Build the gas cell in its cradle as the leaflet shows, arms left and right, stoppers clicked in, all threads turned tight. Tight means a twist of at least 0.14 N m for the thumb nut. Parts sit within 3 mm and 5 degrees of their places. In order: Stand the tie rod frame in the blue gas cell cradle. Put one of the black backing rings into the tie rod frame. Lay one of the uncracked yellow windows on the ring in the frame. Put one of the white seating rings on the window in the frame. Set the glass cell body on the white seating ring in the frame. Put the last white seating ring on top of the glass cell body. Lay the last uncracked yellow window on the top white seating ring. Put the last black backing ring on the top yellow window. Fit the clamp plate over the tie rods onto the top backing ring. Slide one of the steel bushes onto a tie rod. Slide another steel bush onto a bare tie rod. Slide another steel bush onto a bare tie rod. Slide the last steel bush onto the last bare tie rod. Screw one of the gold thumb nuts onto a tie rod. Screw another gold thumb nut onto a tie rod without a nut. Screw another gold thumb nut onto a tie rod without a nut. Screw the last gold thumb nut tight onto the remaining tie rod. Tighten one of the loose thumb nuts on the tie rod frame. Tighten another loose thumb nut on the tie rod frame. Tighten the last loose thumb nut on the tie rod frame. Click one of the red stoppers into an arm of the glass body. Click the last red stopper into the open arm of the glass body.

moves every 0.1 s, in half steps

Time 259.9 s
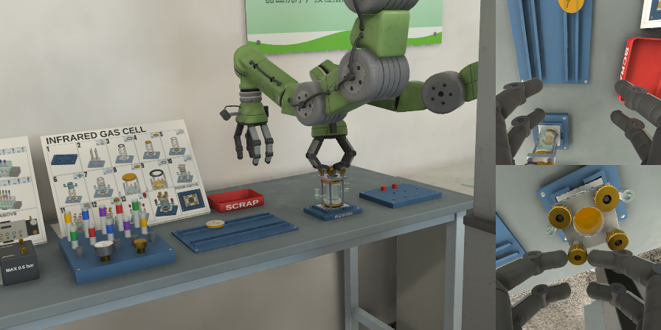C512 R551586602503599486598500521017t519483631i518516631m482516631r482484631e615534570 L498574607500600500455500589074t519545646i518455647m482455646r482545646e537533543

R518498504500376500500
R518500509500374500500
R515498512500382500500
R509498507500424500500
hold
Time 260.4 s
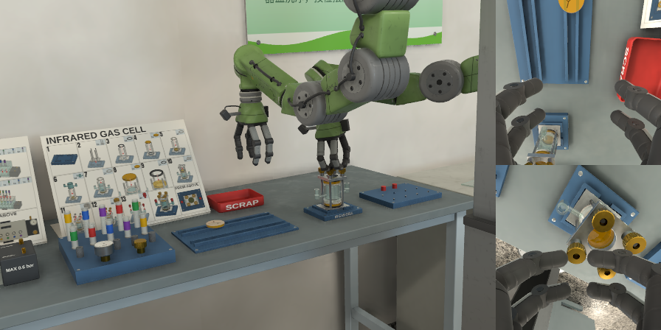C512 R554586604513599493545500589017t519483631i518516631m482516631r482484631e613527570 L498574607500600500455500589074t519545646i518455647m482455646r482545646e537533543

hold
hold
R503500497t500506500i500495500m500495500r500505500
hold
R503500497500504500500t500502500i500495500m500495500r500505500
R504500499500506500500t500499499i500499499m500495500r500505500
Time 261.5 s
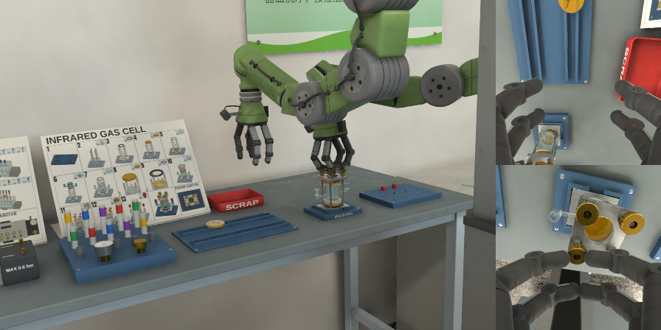C512 R553586603508599488583500555013t519485631i518514631m482507630r482493630e614530570 L498574607500600500455500589074t519545646i518455647m482455646r482545646e537533543

R487500492500624500500t500506498i500492497m500494497r500506497
R486502496500624500500t500506497i500490496m500494497r500506497
R485502501500624500500t500507497i500489495m500493497r500507497
R486502503500622500500t500507496m500493496r500507496
R487502507500622500500i500488493m500492495r500508495
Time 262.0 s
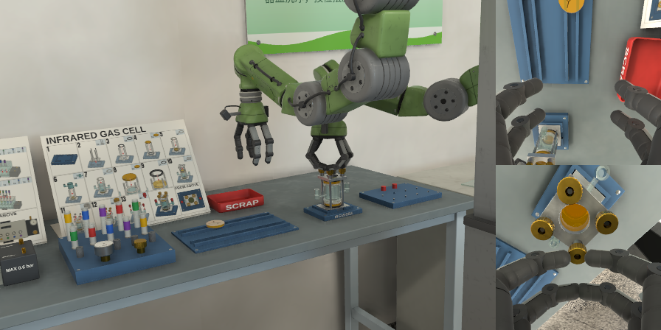C512 R548586602493599488587500451012t519486631i518514631m482506630r482494630e616538570 L498574607500600500455500589074t519545646i518455647m482455646r482545646e537533543

R489502510500624500500t500508495i500487493m500491494r500509494
R492502513500624500500
R495502517500624500500t500509495i500485492m500490494r500510494
R498502518500622500500
R502502518500624500500
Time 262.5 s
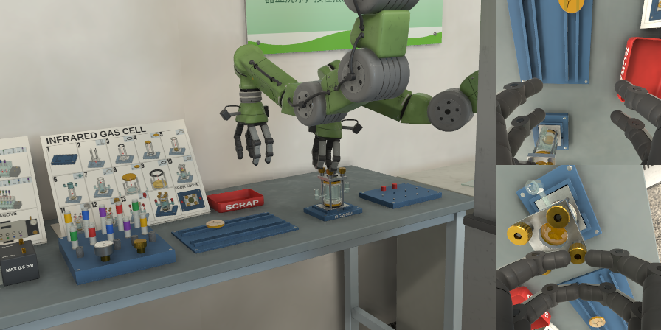C512 R546586606487599500495500400012t519486631i518514631m482506629r482494630e618544568 L498574607500600500455500589074t519545646i518455647m482455646r482545646e537533543

R506502517500624500500
R510502516502624499500
R513502514502622499500
R517502511500622500500
R518502509500624500500
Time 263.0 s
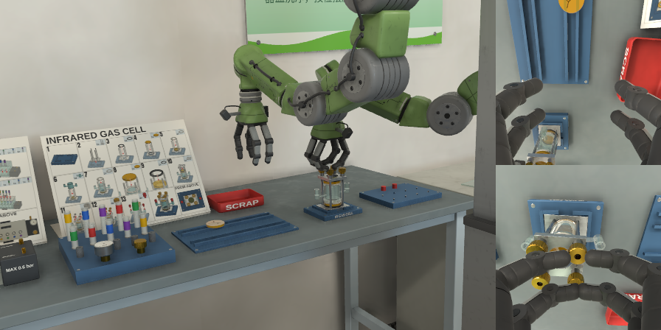C512 R548586610494599512409500459012t519486631i518514631m482506629r482494630e617546567 L498574607500600500455500589074t519545646i518455647m482455646r482545646e537533543

R521502505502624499500
R522502501502624499500
R520502497500622500500
R519502493500622500500
R518502490500624500500
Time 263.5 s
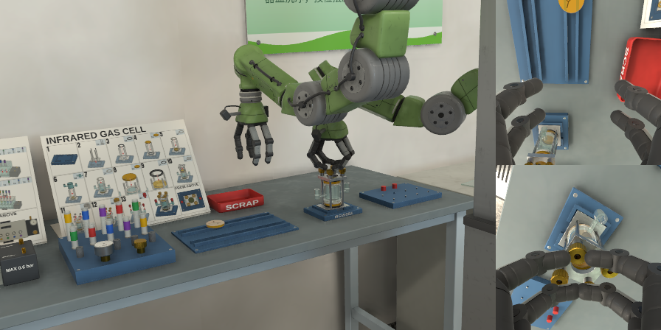C512 R553587610508599511422500562012t519486631i518514631m482506629r482494630e614546568 L498574607500600500455500589074t519545646i518455647m482455646r482545646e537533543

R515502488499624498500
R512502485499624498500
R509502484499616498500
R507502489500576500500
hold
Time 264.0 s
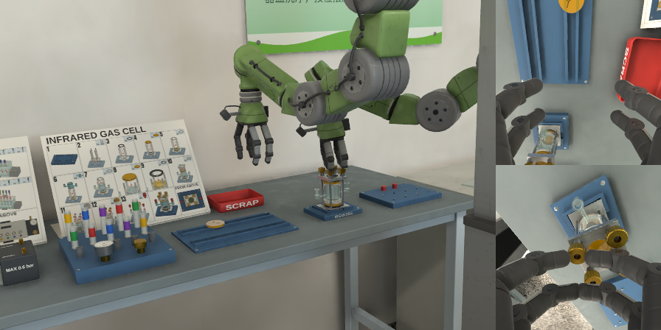C512 R555587606513599500499500600012t519486631i518514631m482506629r482494630e612544570 L498574607500600500455500589074t519545646i518455647m482455646r482545646e537533543

R504502499
R504502499501500497500
hold
hold
R504500499t500507496i500489494m500492495r500508495
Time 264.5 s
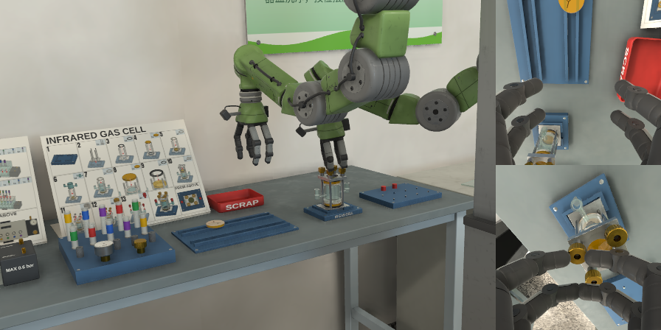C512 R555587606514599500500500600012t519486631i518514631m482506629r482494630e611544570 L498574607500600500455500589074t519545646i518455647m482455646r482545646e537533543

R504500501500492500500t500502499i500496499m500497499r500503499
R502500506500452500500t500499500i500501500m500501500r500499500
R502500512500410500500t500498500
R498500513500386500500t500498500i500503500m500502500r500498500
R494498513500382500500t500497500i500503500m500502500r500498500
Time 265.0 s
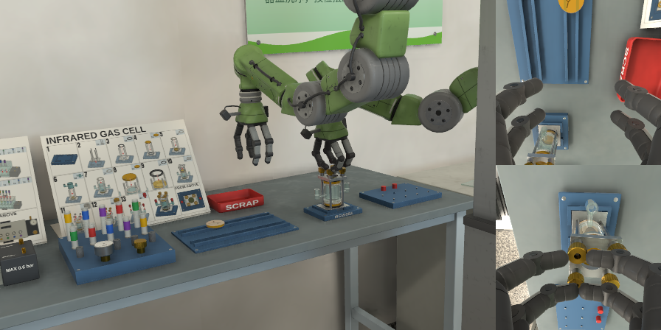C512 R554587609511599508441500581016t519484631i518515631m482508630r482492630e613544569 L498574607500600500455500589074t519545646i518455647m482455646r482545646e537533543

R491498510500382500500t500497500i500505500m500504500r500496500
R488498508500382500500t500499500i500502500m500507500r500492500
R487498505500382500500t500501500i500499500
R486498503500384500500m500505501
R487498498501384502500t500502500
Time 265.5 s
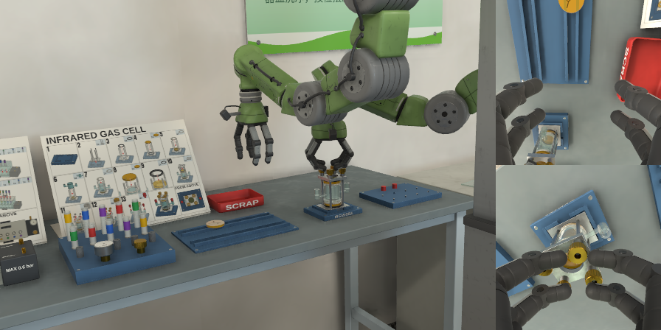C512 R550587611499599513401500488018t519483631i518517631m482515630r482485630e616545567 L498574607500600500455500589074t519545646i518455647m482455646r482545646e537533543

R487498494501384502500
R488498491500382500500
R490500489500382500500
R491498486501382502500
R495498485501382502500
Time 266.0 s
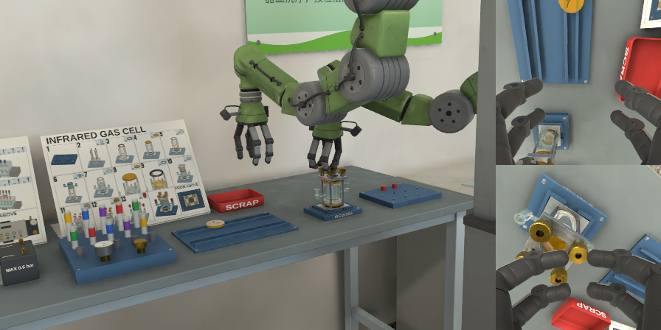C512 R546586608487599505461500408016t519484631i518516631m482516631r482484630e618545567 L498574607500600500455500589074t519545646i518455647m482455646r482545646e537533543

R500500483500382500500
R502498482500384500500
R504498482500384500500
R509500482500384500500
R512500485500382500500
